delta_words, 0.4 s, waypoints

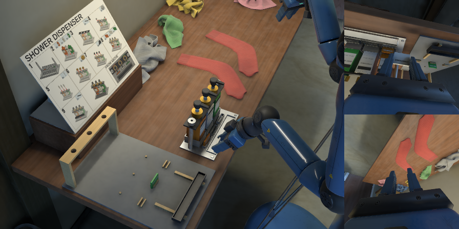R 425 789 1312, -17 90 39, -92 0 -40, 32. L 170 1015 877, -52 82 26, -45 0 -89, 43. Base. Camera 1910, 1 71 71, 100 -1 0

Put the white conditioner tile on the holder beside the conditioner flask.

R away 1 L right 6 down 5 away 106 tipright 1 close 10 B499500500
